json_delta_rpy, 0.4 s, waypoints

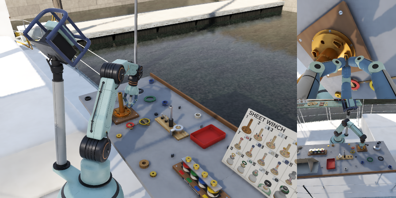R 439 212 70, -21 12 -97, 14 -98 -16, 4, tips 0 -10 146, 10 6 146, -8 4 146. Base. Camera -633 -838 941, 67 56 -49, 61 -79 -5

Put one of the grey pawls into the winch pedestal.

{"arm": {"position": {"x": -6.0, "y": -0.5, "z": -3.0}, "rotation": {"roll": -0.2, "pitch": 0.7, "yaw": -0.5}, "grip": 0.00, "thumb": {"thumb_x": 0.0, "thumb_y": 5.4, "thumb_z": -2.9}, "index": {"index_x": -6.9, "index_y": -4.5, "index_z": -3.8}, "middle": {"middle_x": 6.8, "middle_y": -4.2, "middle_z": -4.0}}, "base": {"forward": -0.2, "left": 0.2, "turn_left": 0.0}}
